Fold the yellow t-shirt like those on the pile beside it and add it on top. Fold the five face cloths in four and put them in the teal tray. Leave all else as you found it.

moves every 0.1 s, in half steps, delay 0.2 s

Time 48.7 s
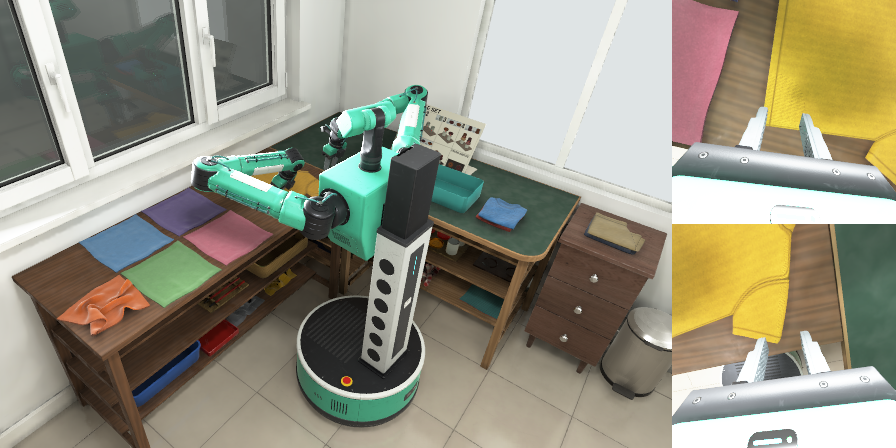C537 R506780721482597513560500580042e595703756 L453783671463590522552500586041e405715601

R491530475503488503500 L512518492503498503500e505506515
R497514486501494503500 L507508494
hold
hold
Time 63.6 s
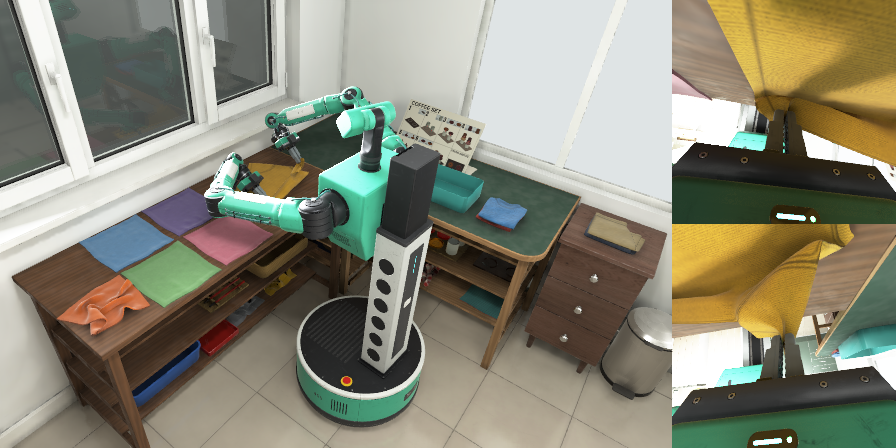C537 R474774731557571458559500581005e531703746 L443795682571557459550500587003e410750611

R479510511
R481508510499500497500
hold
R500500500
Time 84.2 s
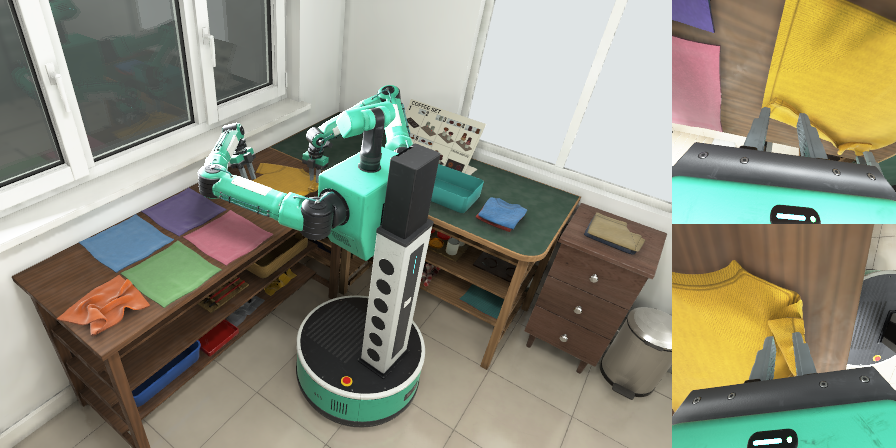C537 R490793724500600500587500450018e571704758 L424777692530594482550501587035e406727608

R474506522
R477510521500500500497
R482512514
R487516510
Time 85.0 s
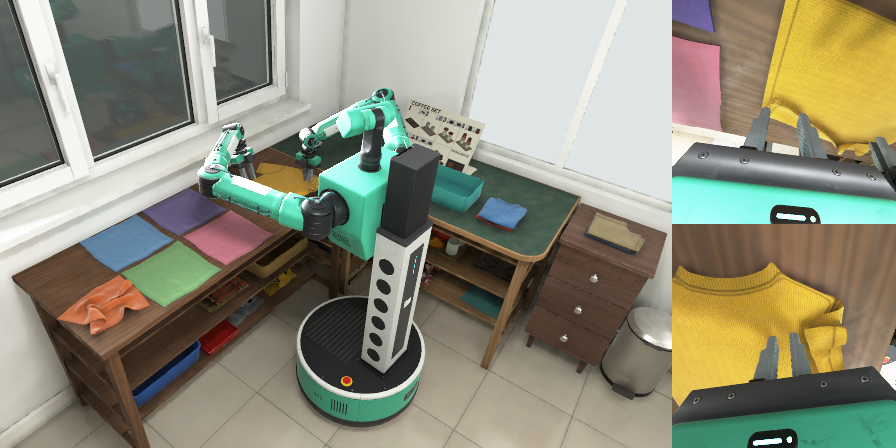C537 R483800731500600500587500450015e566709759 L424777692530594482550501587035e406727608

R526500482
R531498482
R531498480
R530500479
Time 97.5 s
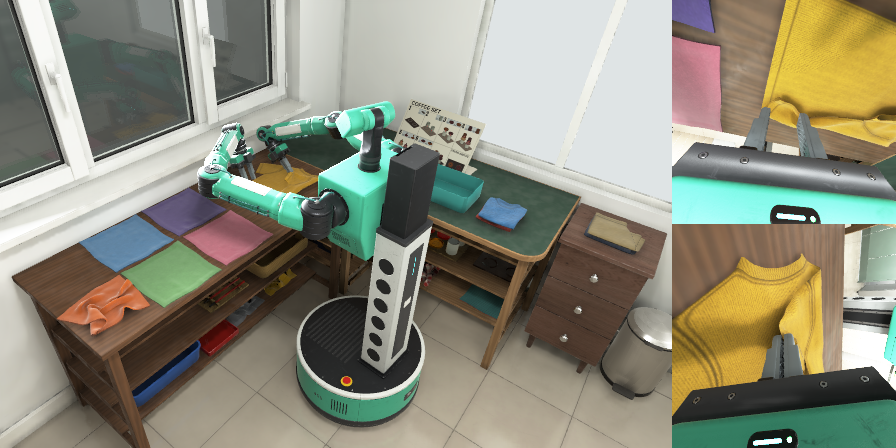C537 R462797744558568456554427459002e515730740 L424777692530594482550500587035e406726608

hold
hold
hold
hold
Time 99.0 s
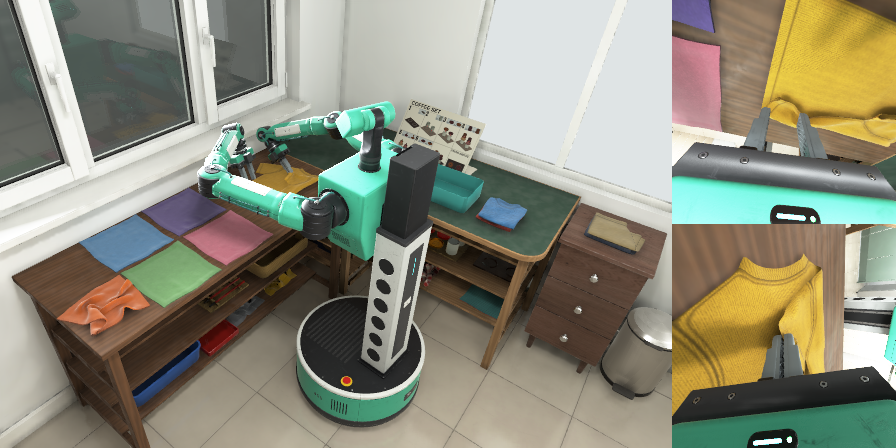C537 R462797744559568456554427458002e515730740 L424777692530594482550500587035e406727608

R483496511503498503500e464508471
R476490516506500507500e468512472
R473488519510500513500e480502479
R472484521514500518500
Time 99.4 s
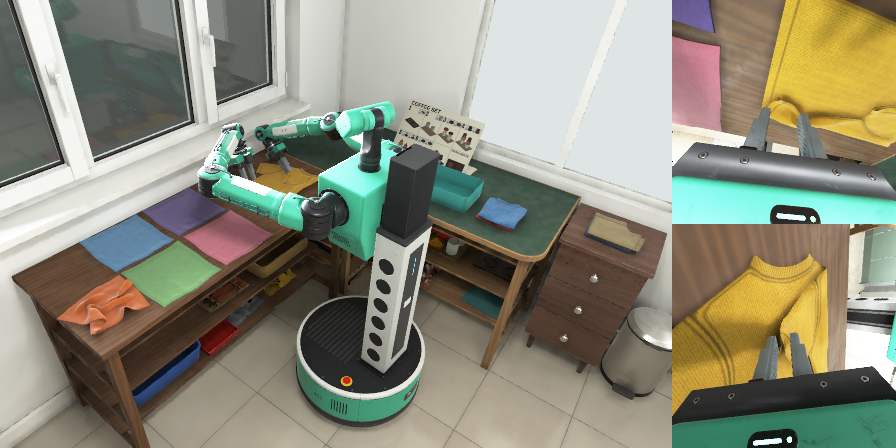C537 R458797747557571458556429457016e510730736 L424777692530594482550500587035e406727608

R473482519515500521500
R479480515515500521500
R483478511515500521500
R484476507515500521500
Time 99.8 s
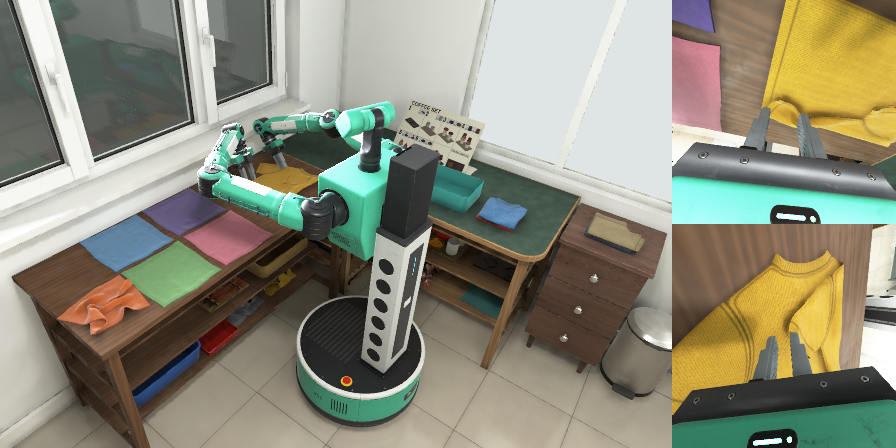C537 R452793752546582466566443451016e512724737 L424777692530594482550500587035e406727608

R483476504515500521500
R484476502515500521500
R484476502515500521500
R485474500515500521500e528478515
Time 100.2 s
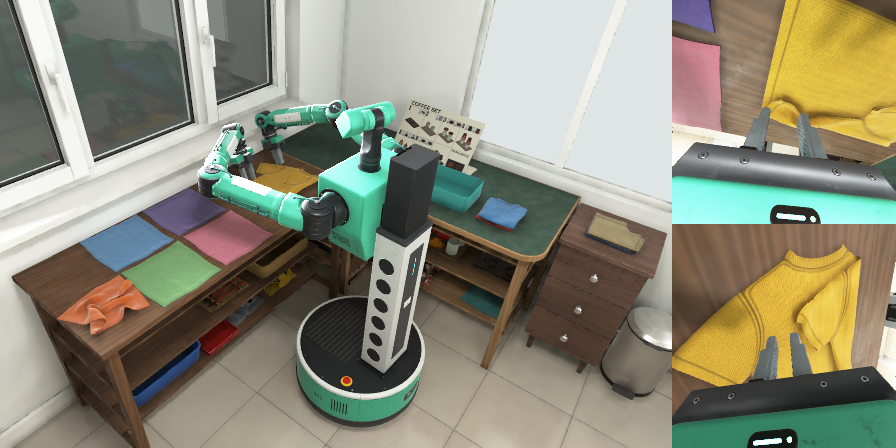C537 R448788753531593478574462444016e518714740 L424777692530594482550500587035e406727608

R487474499514500518500e528484515
R490476498512500518500
R491480496509502514500
R495486496507500509500
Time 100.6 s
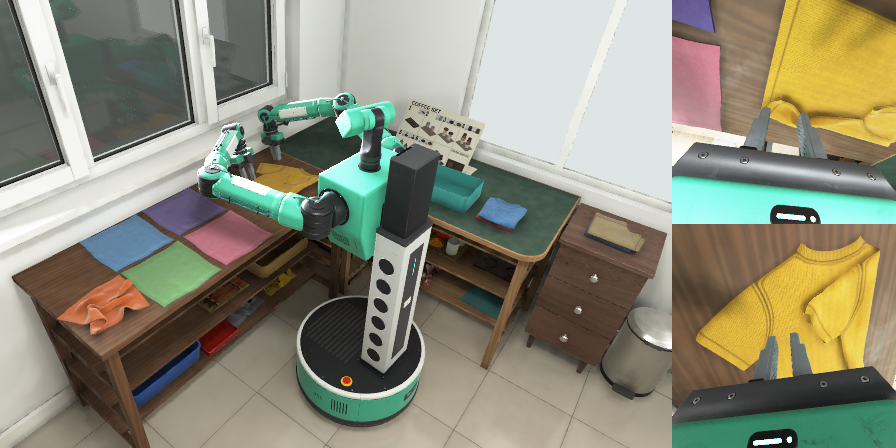C537 R445783754517598488578479441016e525708743 L424777692530594482550500587035e406726608

R500494496
R501496498
hold
hold
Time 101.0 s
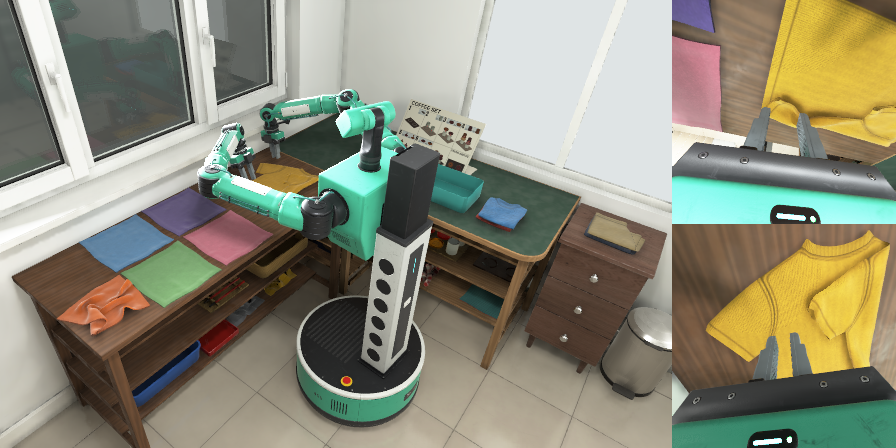C537 R444782753515598490579482441016e527706744 L424777692530594482550500587035e406726608

L508500501501500503500
L517504505505502504494
L528510507506506507500
L535514509506506511491e506496513
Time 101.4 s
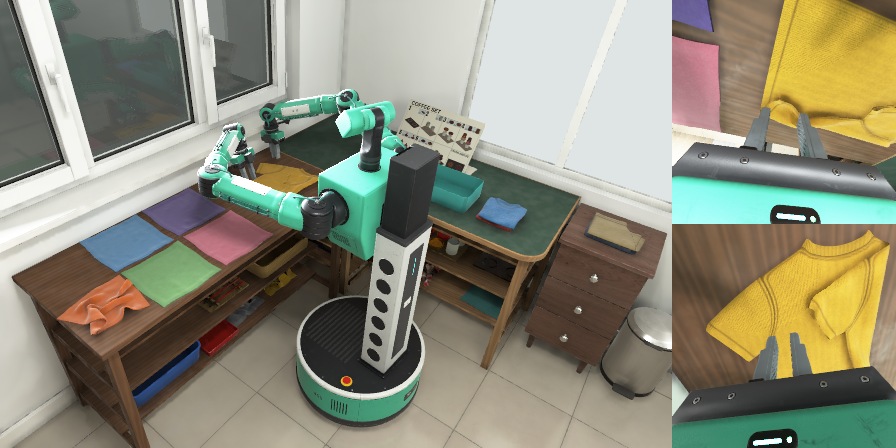C537 R444782753515598490579482441016e527706744 L426778693528595484551500586029e406726608

L541518512508506512500
L541520512510508513496
L539522509510508513500
L539522509509506514495
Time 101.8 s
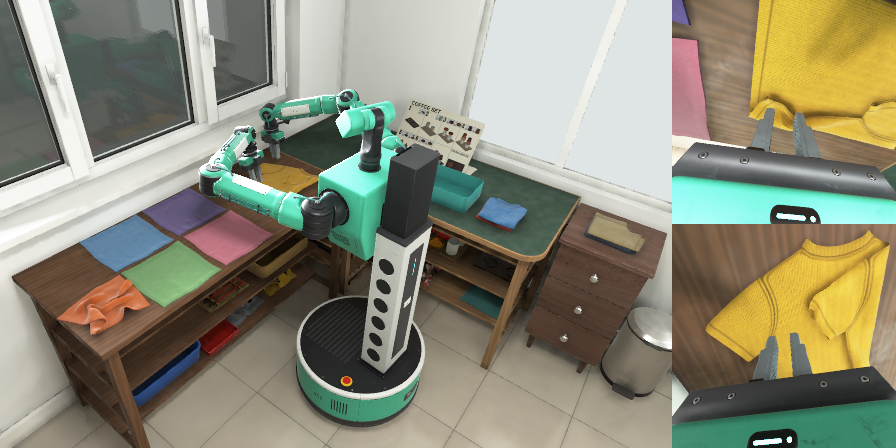C537 R444782753515598489579482441016e527706744 L434783696518598489556499583021e407726609

L539522509508506514500
L539524509508506512500
L539526509509506510500
L540528507507504509497
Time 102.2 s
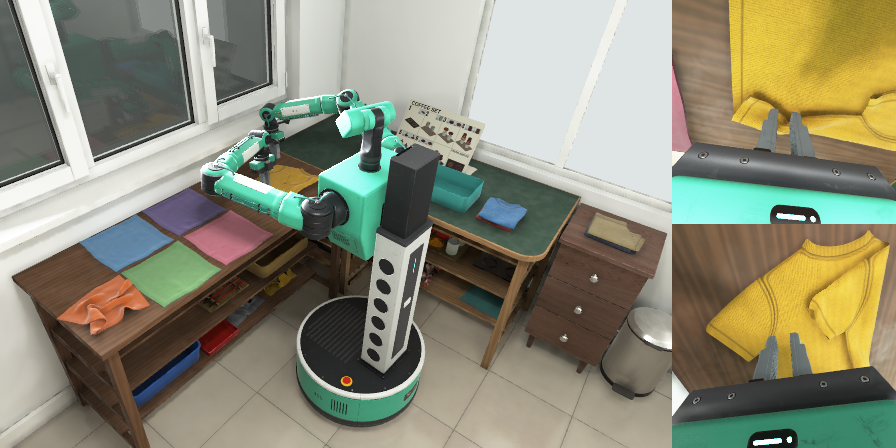C537 R444782753515598489579482441016e527706744 L443788698508600494560500580016e408727612

L541532505505500509500e510506519
L542532503506500507500
L533530502506500507500
L520528497504500506500
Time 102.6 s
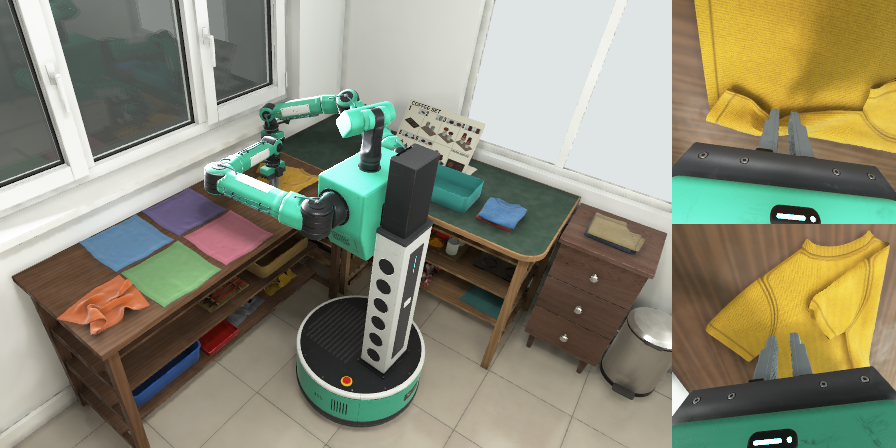C537 R444782753515598489579482441016e527706744 L451795699503600498560500580013e410728615

L498520482503500503497
L481514467
L469508458501500498503
L470502456
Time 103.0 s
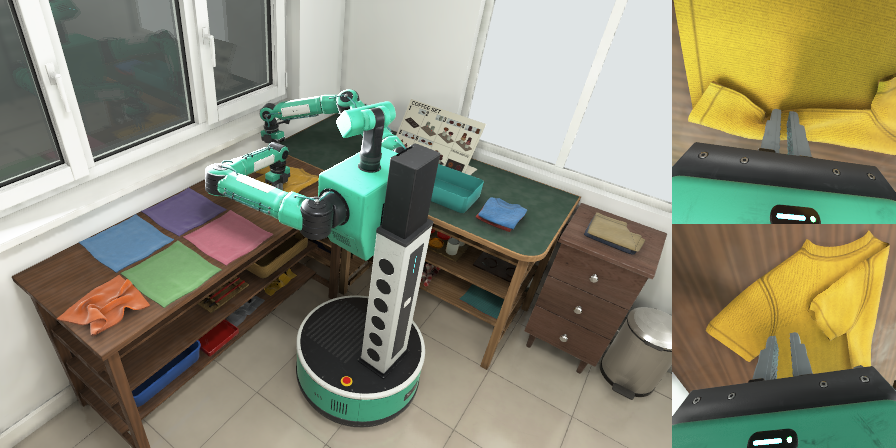C537 R444782753515598489579482441016e527706744 L451800696500600501560500580009e409730613

L468498455e481494456
L468498455
L467498457
L467500459
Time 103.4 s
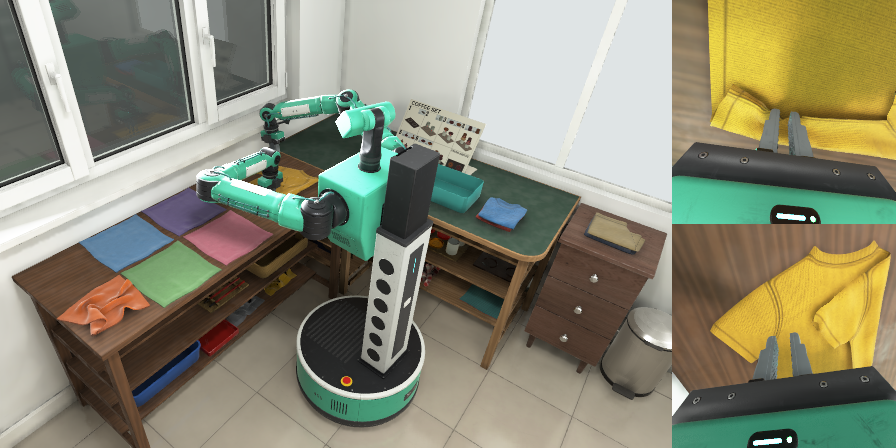C537 R444782753515598489579482441016e527706744 L444800687500600501561499580012e404729603

L470500460
L473498466
L475490471499506502500
L473482476499516502500
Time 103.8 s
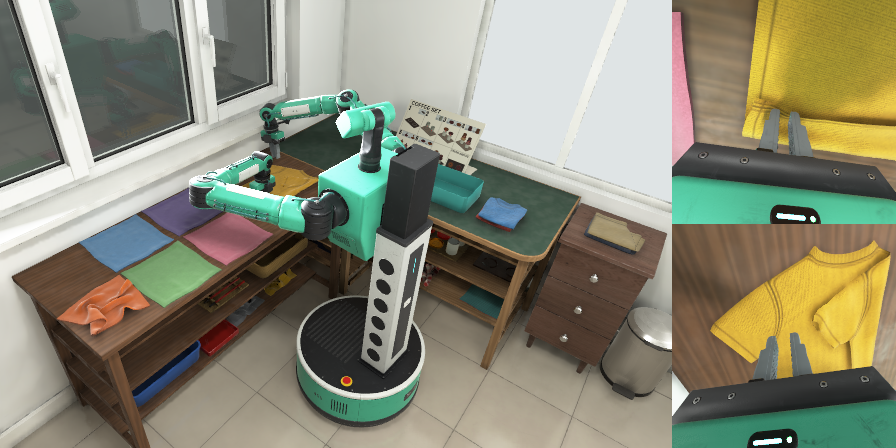C537 R444782753515598489579482441016e527706744 L437800679501600501560499580012e401730593

L469470486500522500500
L467460496500526500500e498478484
L472462506500528500500
L478470513500528500504
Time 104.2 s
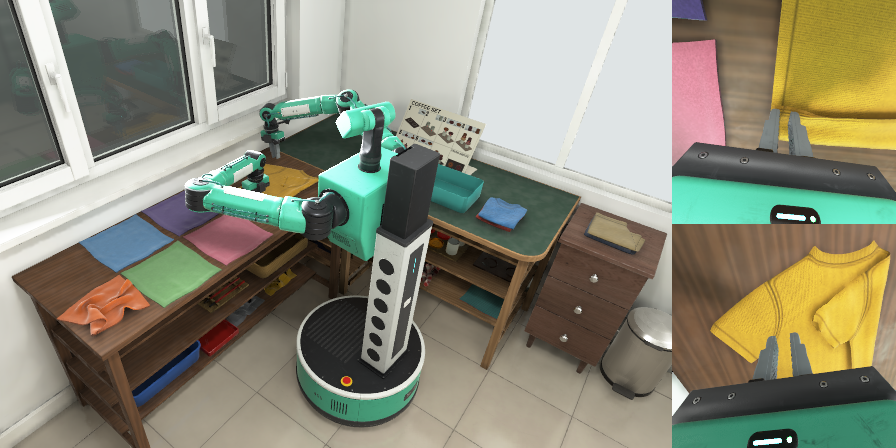C537 R444782753515598490579482441016e527706744 L430794676500600501572499569012e400727587

L479474515500530500500
L481478516499532502500
L480480518499532502503
L480480518500530500506
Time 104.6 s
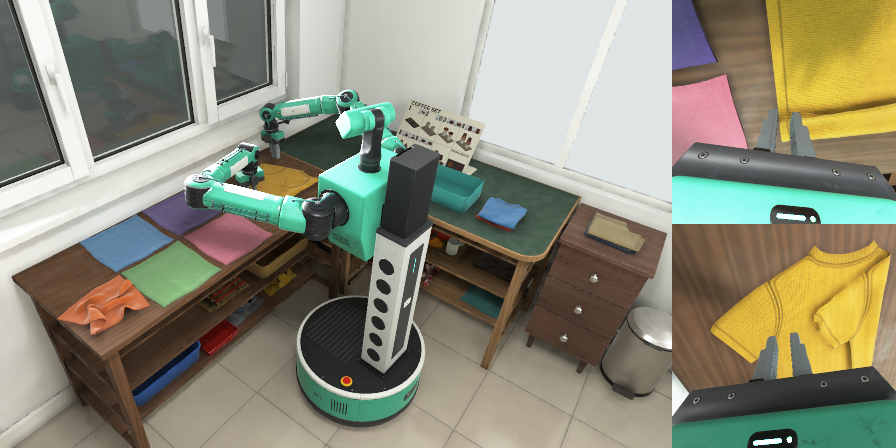C537 R444782753515598490579482441016e527706744 L425789679500600500586500551016e400725589

L477484519502530501500
L477486519502530501500e504494517
L477490519500530500500
L480492518500526500503
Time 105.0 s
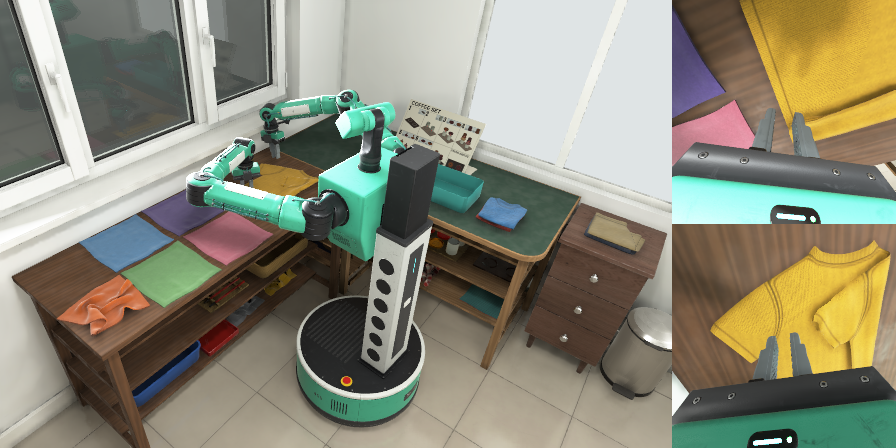C537 R444782753515598490579482441016e527706744 L420786683501600500595499530022e401724591

L484496513500520500500
L490496509501514503500
hold
L500498500
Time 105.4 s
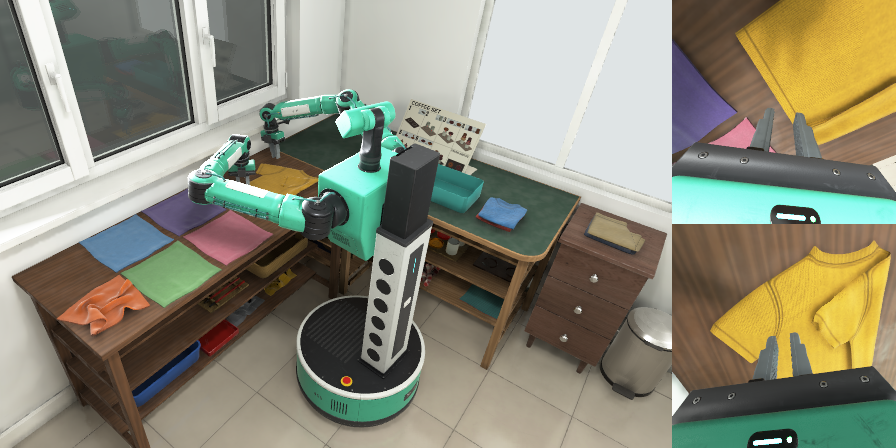C537 R444782753515598490579482441016e527706744 L416785687500600500599500514025e402724594

L501498498500500500500
hold
L500498500
R500498500501502503500 L497498503500504500500
R499500504501502503504 L493498508500510500500
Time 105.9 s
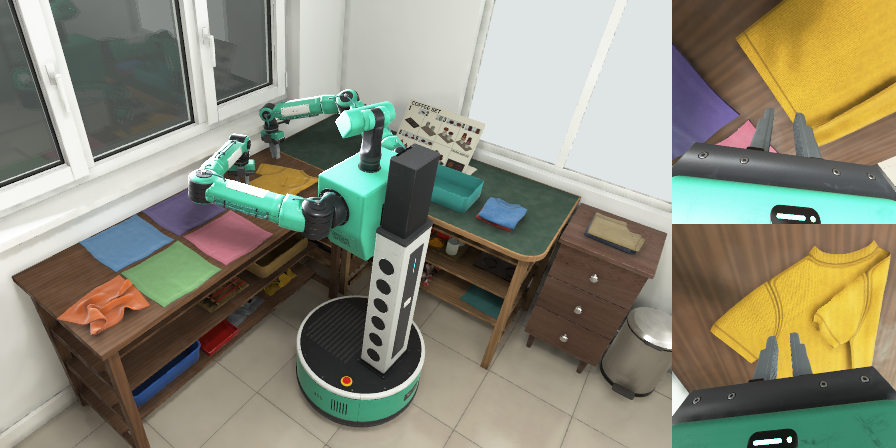C537 R444782753515598490579482441016e527706744 L416785687500600500599500514025e402724594

R494500509503502503500 L486500514500518500500
R491502512503502503505 L480500518500524500503
R488504515504504506500 L477502519500528500500
R485506516504504506503 L477502521500528500500
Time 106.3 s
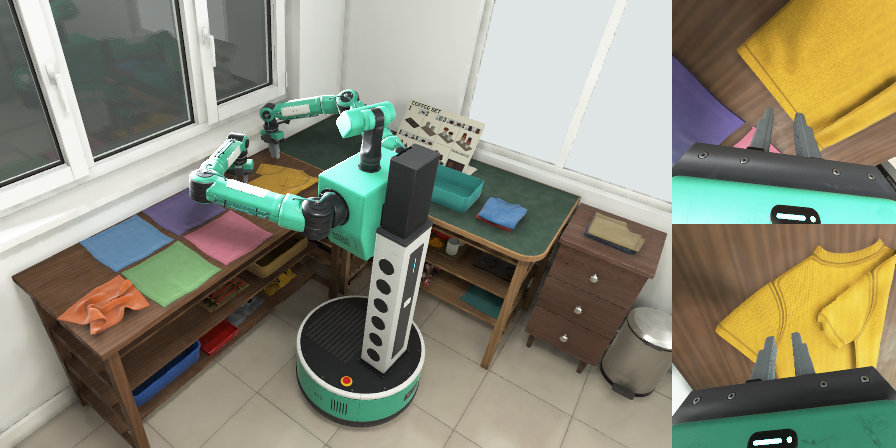C537 R443783755513599491578485439023e526707744 L413785690501600500600500501027e402724597

R485508518504502506500 L477504521500528500500
R482510519504502506503 L477504521502530501500
R479512520505504504500 L479506522501530503500e509502525
R479512520505504504500 L479506520499528502500
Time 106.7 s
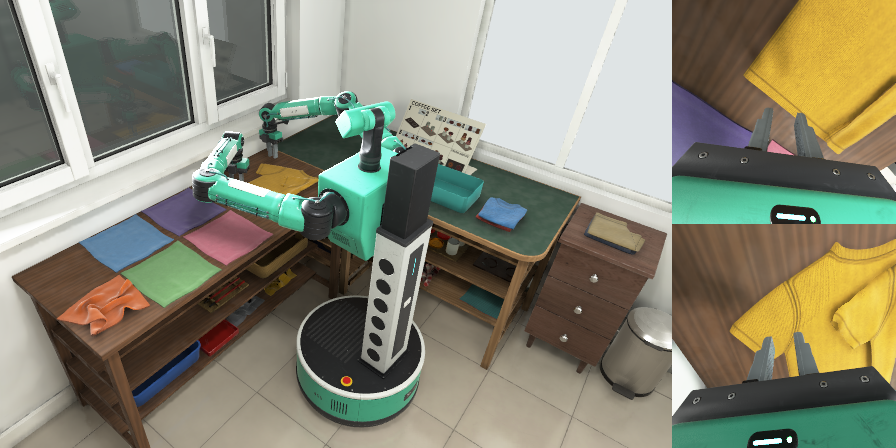C537 R439785759508599493577490437029e524709743 L407786695501600500598499479028e404726601

R477512519504502506500 L477506519500528500500
R477514521504502506504 L479510520502530501500
R474516522504500506500 L479516520502530501500
R472520523504500506500 L479520520499528502500
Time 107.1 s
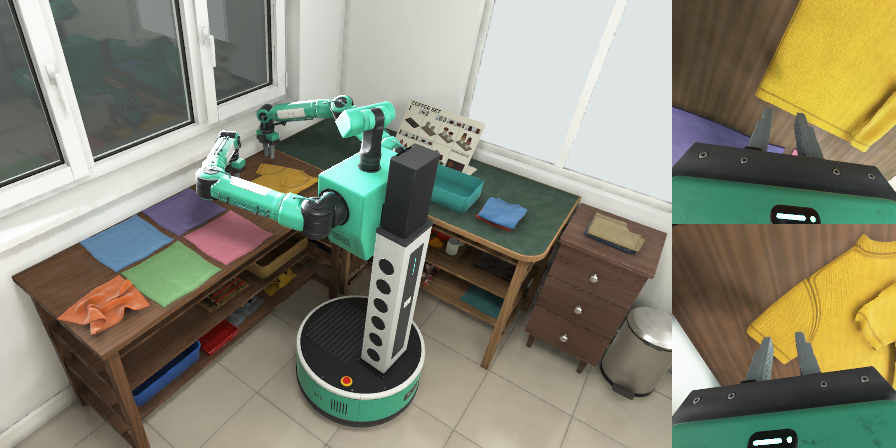C537 R433789765504600497576495435033e520713741 L402789700501600500589499455028e405727606

R471522525505500504500 L480522518499526502500
R472522523505500504500 L483522517502524501500
R480516518505500504500 L487518512502518501500
R487508510503500503500 L493510506500512500500
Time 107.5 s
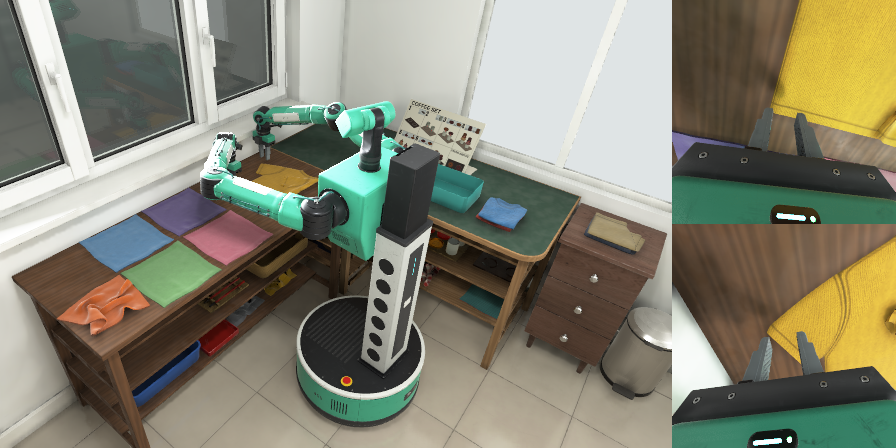C537 R427793770501600499576498435033e513721737 L398793704500600499580499440028e408731611

R494502504 L499504502500506500500
L497502501
R499500502
hold
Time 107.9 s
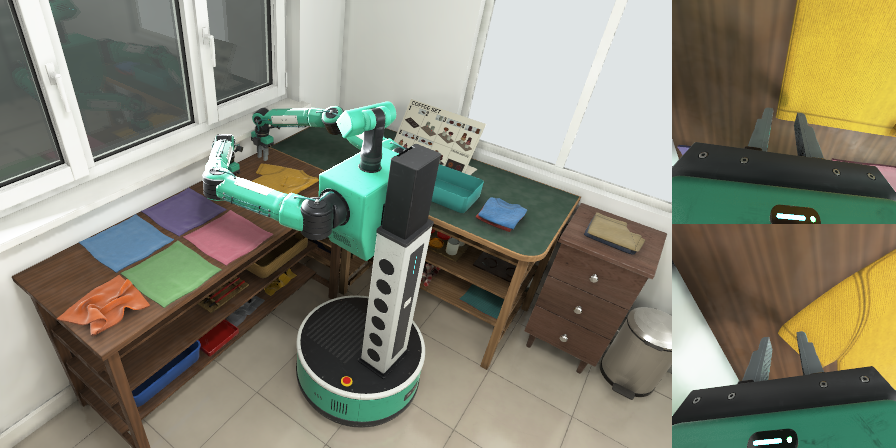C537 R425795771498600501577502436033e512722737 L397795705500600500577499436028e409732612

hold
hold
hold
L498500499
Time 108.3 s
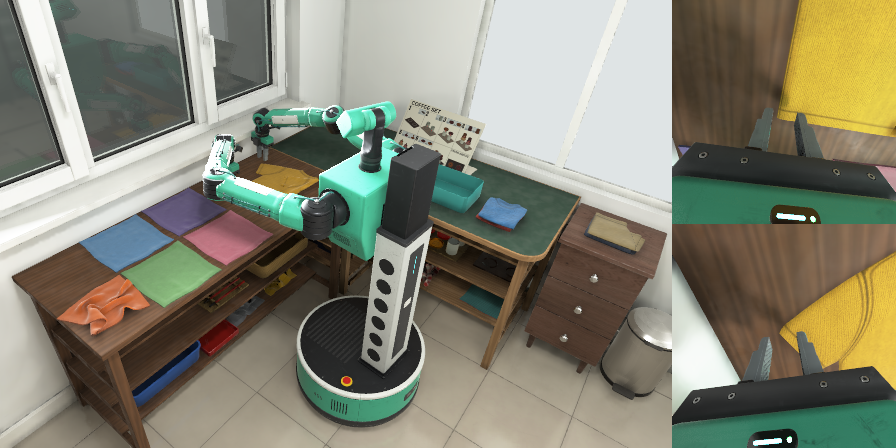C537 R425795771497600502577504436033e513722737 L397795705500600500577499436028e409732613

hold
hold
hold
R504498495498502495500 L499500497
R506498491501502498500
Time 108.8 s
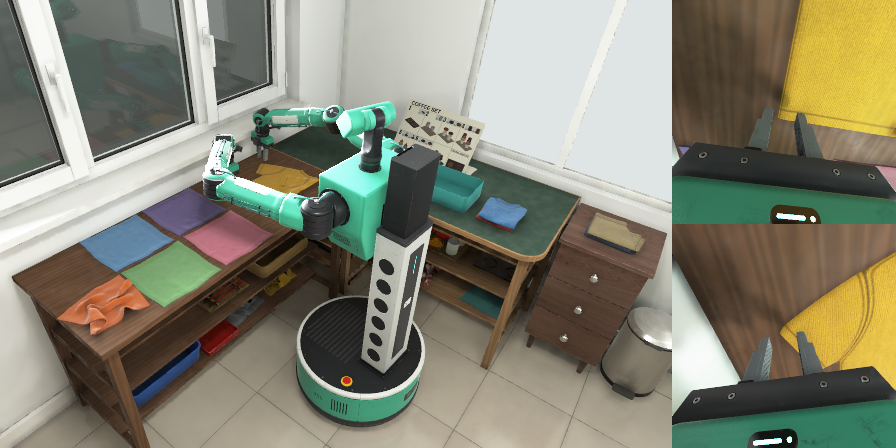C537 R425795771496600502577504436033e513722737 L397795705500600500577499436028e409732613

R510496487505502504500 L500502496
R512494485509502510500e526468517 L502504494502502501500
R509498488509500510500e520476510 L502506494
R501504492506500507500e505500504 L500510496
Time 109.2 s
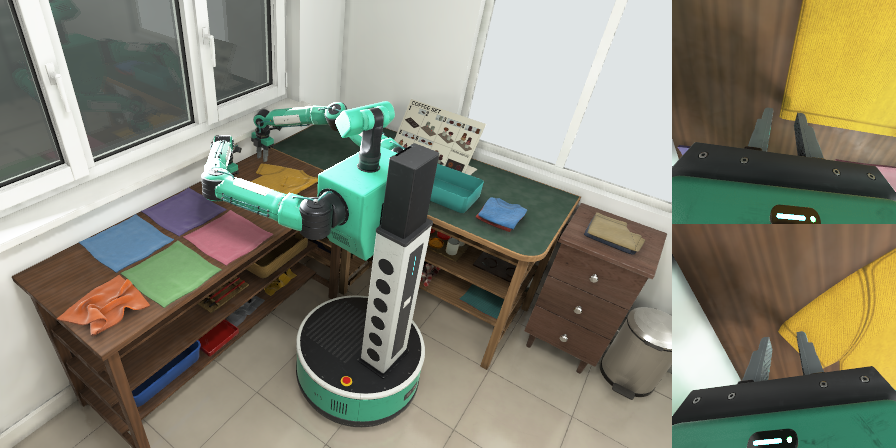C537 R425795770492599506576510436033e518716741 L396796705500600500577500436028e408733612

R496516499e493518497 L499518497
R495522502 L501520498
R495520502 L501516498
R497514503 L503510499
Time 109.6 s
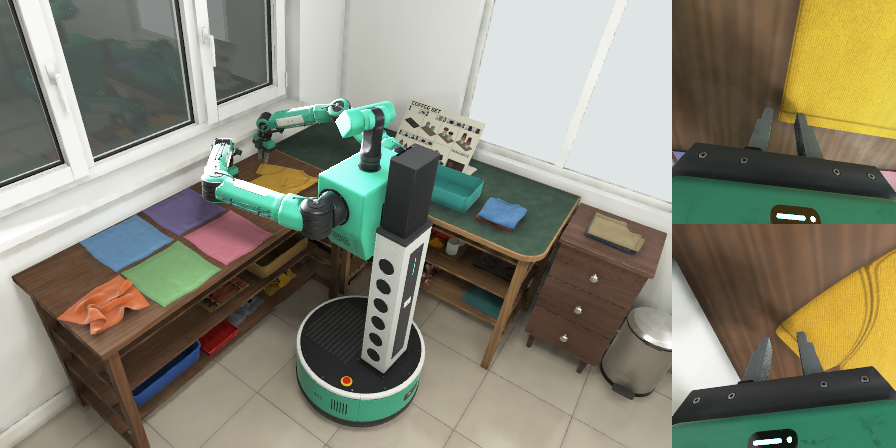C537 R425798769489599509575514436033e518717741 L396800704500600500576500435028e408735611

R497506501 L503504499
R501500498
hold
hold
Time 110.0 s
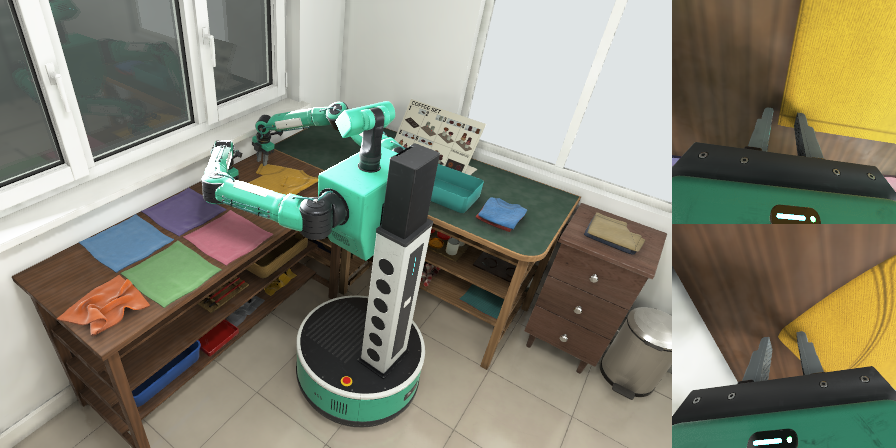C537 R424800770489599509576514436033e517719740 L396801705500600500576500435028e408735612

hold
hold
L503498497
L503496497
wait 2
L503498499
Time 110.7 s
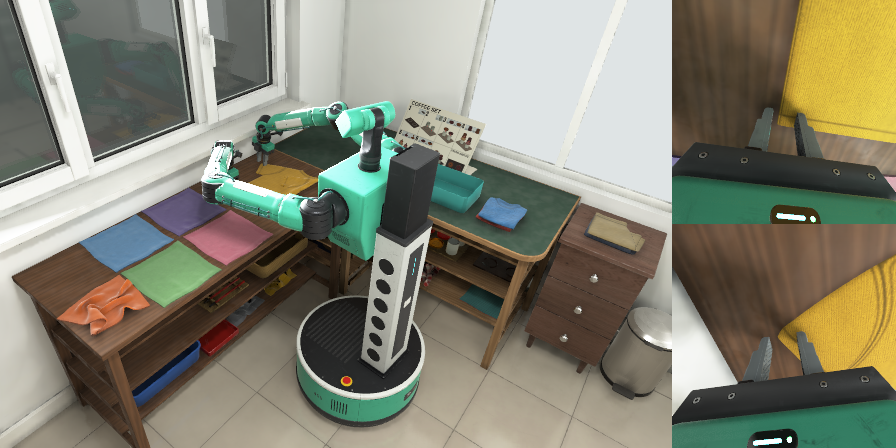C537 R424800770489599509576514436033e517719741 L396801704500600500576500435028e408735611

hold
R501500498 L503500499
R501502498 L501502498
R503504497 L501504498
R503504497 L501504498
R503504499 L503504499
R501504498 L501504498
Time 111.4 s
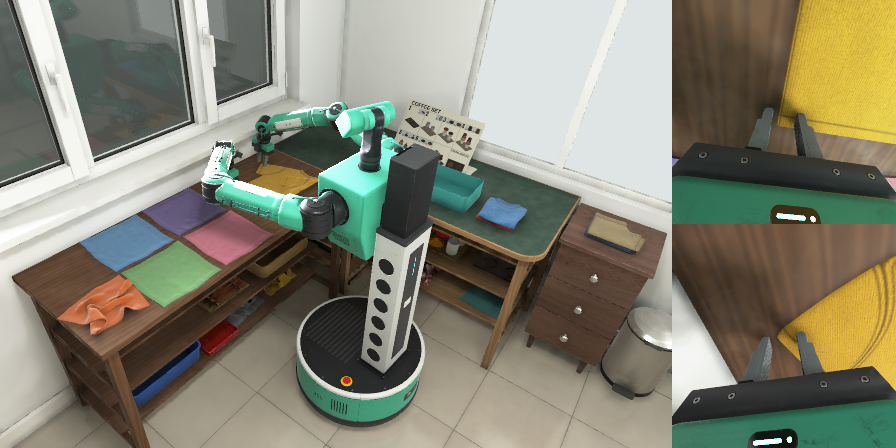C537 R424801770489599509575514436033e517720741 L396802704500600500576500435028e408736611

R501506498 L501504498
hold
hold
hold
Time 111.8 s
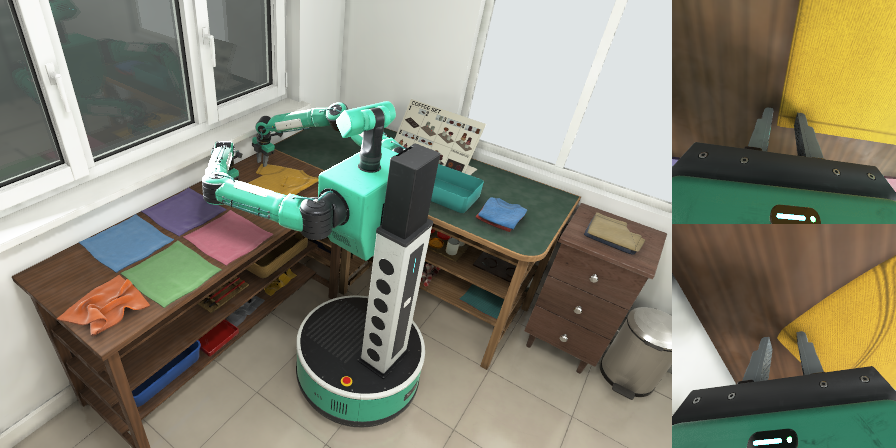C537 R424802770489599509576514436032e517720740 L396802704500600500576500435028e408736612

R503504497498500499500
R507504494495500496500
R509504493495500491500
R510504491493500491500
R510504491493500491500
